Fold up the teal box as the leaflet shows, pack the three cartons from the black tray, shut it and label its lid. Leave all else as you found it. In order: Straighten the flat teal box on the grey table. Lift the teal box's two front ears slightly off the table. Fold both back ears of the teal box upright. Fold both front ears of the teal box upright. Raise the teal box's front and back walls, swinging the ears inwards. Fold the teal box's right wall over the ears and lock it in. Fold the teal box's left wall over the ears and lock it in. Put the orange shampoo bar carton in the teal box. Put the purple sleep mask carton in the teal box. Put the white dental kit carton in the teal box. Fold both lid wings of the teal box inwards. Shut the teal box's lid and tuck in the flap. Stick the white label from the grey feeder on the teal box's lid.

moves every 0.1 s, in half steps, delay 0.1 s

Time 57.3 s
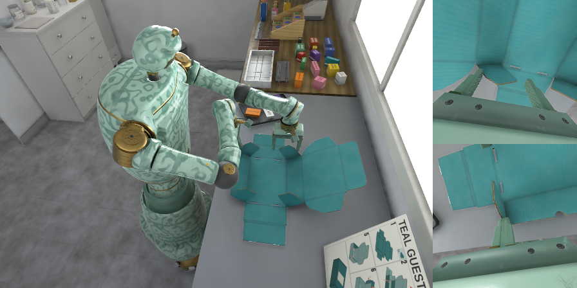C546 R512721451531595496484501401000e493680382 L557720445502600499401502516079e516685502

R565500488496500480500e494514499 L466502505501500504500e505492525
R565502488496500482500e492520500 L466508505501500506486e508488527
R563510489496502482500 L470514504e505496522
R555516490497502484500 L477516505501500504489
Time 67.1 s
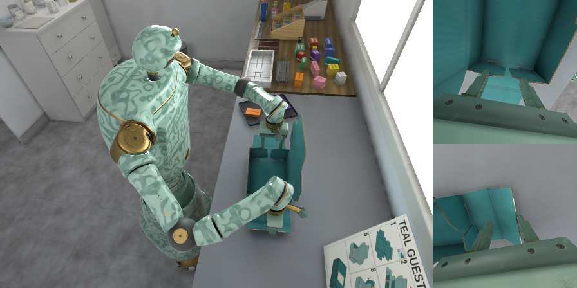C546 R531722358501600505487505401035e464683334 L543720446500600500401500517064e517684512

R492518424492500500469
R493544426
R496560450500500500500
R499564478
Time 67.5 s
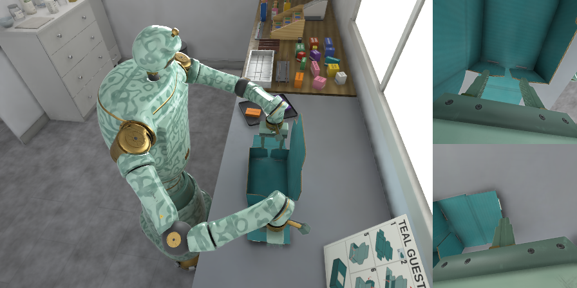C546 R530728344501600500487501401000e460682331 L543720446500600499401500517064e517684512

R501554496e495532513
R501538504
R502520512
R503508516
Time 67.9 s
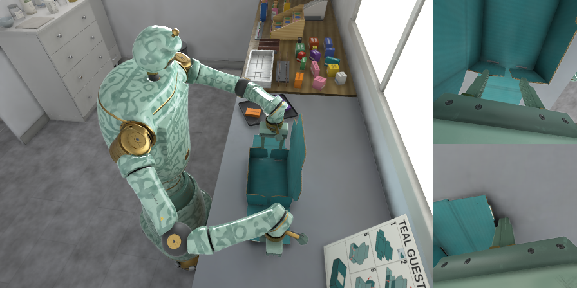C546 R529738343500600500487500401000e458688333 L543720446500600499401500517064e517684512

R503498514
R502488512
R502468508
R502454512
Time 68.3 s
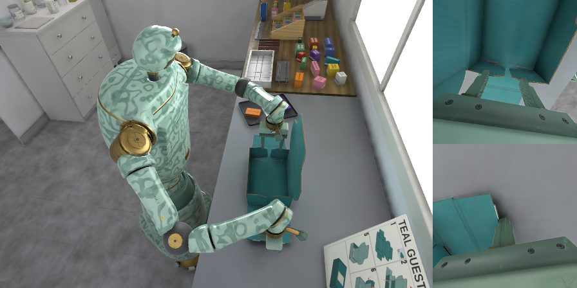C546 R530736345500600500487500401000e459688333 L543720446500600499401500517064e517684512

R502446520
R504442530
R505440542
R507444552
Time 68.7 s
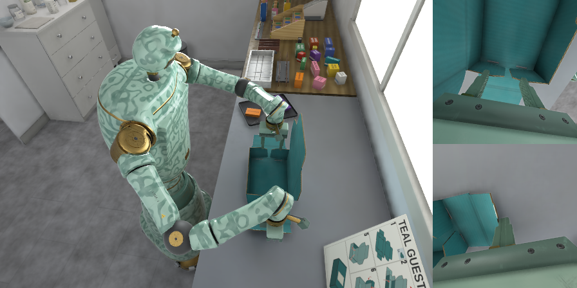C546 R530725350501600500487500401000e461683332 L543720446500600499401500517064e517684512

R508452560500500502500
R508460568
R509464574e537482521
R510466576e538484525
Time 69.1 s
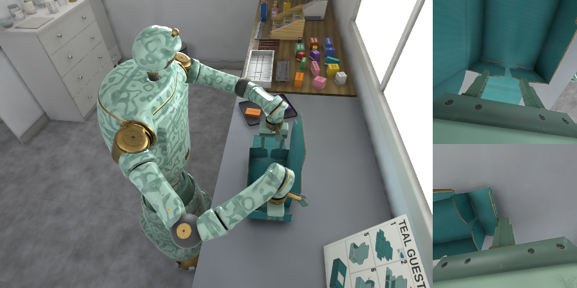C546 R532715363501600500487500401000e467677333 L543720446500600499401500517064e517684512

R509474572e536484527
R509484570500500500520
R508498566
R508512558502500502540
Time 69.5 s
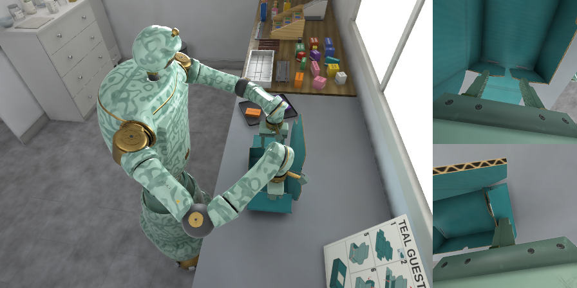C546 R534710378501600499487499401012e475673339 L543720446500600499401500517064e517684512

R507528542502500502524
R503540526500498500526
R503544516499498494500
R502546510498500488511e483550508
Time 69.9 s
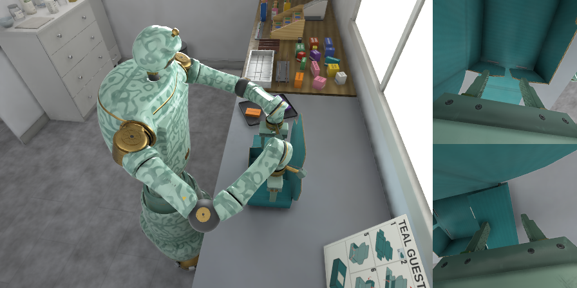C546 R535716386501600500487500401066e478676344 L543720446500600499401500517064e517684512

R502538512498500480500
R503528516497500476480
R502528510492500471500
R500532502488500470486
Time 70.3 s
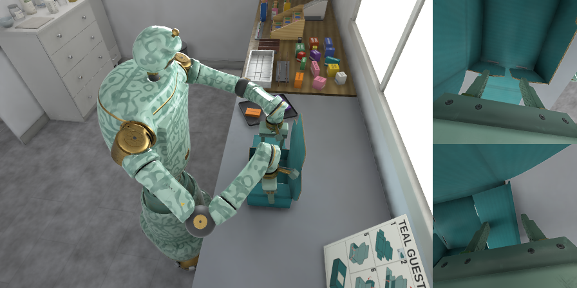C546 R535723390517599498487500401057e474686345 L543720446500600499401500517064e517684512

R500534490483498469500
R501534484479498470494
R500530480478498472500
R498522482481498475500
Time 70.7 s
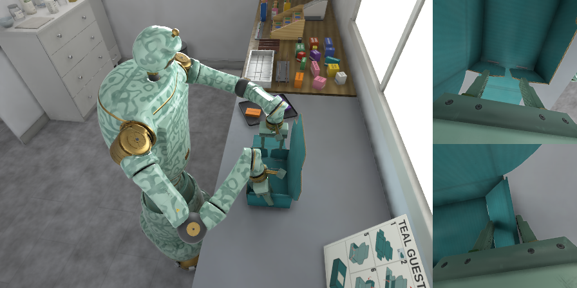C546 R535729388539591486487490401046e467694344 L543720446501600499401501517064e517684512

R499512486489498486500
L496524503502500502500
hold
hold
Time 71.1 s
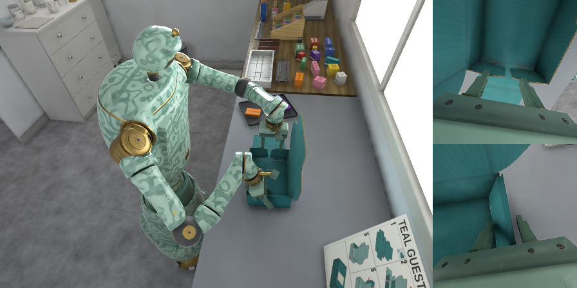C546 R535731386547586481487485402046e463697343 L543720446501600500401501517064e517684512

hold
R503504493497500495484
R506504491496498489468
R505504487496498489500
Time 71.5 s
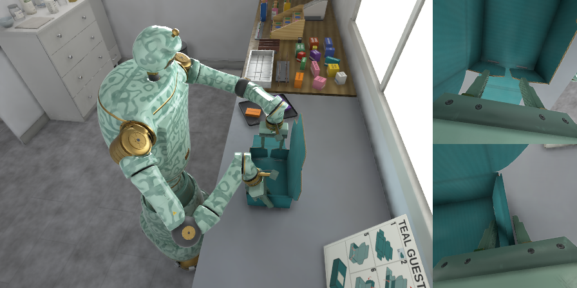C546 R535731386549585480487485402025e462697343 L543720446501600500401501517064e517684512

R502506489 L496524501
R500508492496500499500
R502510491
R502516491
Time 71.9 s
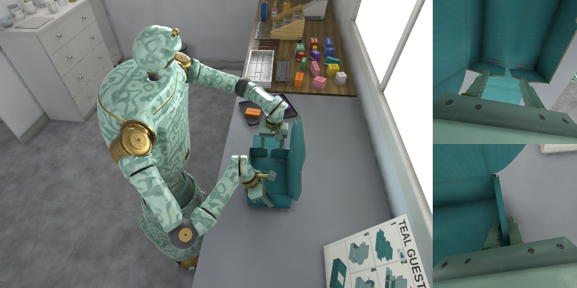C546 R535731384553583480488484402016e460697341 L543720447500600500401501517064e517684512

R502522491
R500526492496502501500
R500526492
R500528492
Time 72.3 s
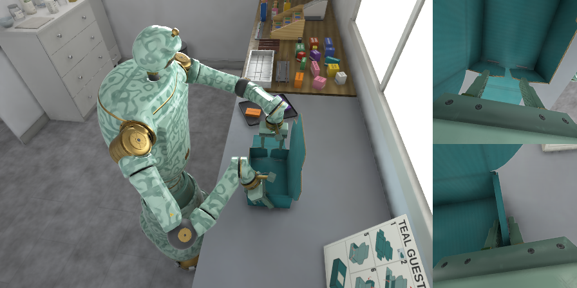C546 R535733384553582480488484402017e459698341 L543720447501600500401501517064e517684512

R500532492496500503504 L496522501
L494510501502498502500
R501530494 L492496502502494502503
L493480508500482500500
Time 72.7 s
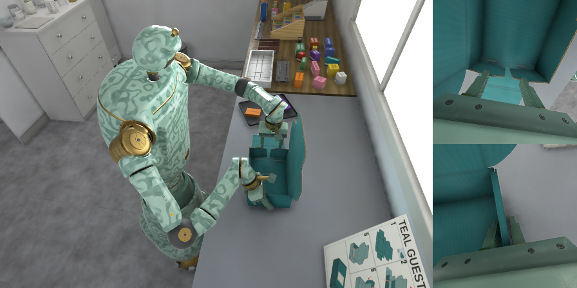C546 R535734384551583480488484402021e459698341 L542720447500600500401500515065e517684512

R503524493497502496493 L496466519500466500503
R503512493 L501470533500448502500e508468537
R503504493 L505484542500436502500
R505502495 L508494547500432502500
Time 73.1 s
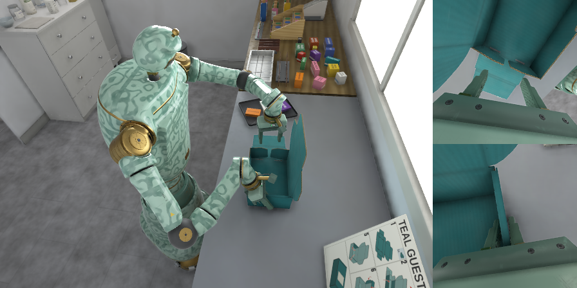C546 R535735384550584480488484402017e460698342 L541714452500600500401500486069e519678518

L508498549500432500500
L508508547498432502500e490494547
R502504498497500495500 L510516545497432503500e487504546
L511522545496432503500e485506544
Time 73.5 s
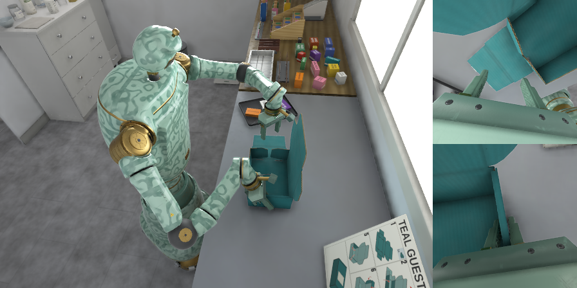C546 R535734384551584480488484402017e459698341 L543715462499600499421499439069e519674528

L513524544496432503500e484506542
L513522542495432503500
L513526542495434503500
L512534538496442503500
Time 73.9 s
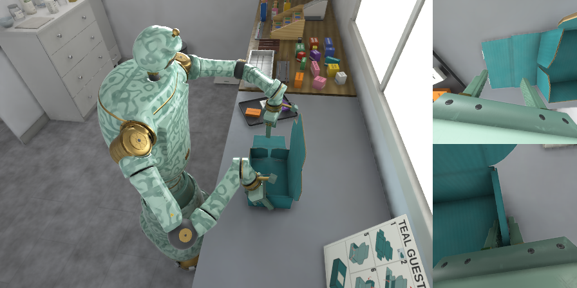C546 R535734384551584480488484402017e459698341 L546720472499600495461495408069e515675538

L508542529498456502500
L505542515498476502500
L503534505500492500500
L500518500
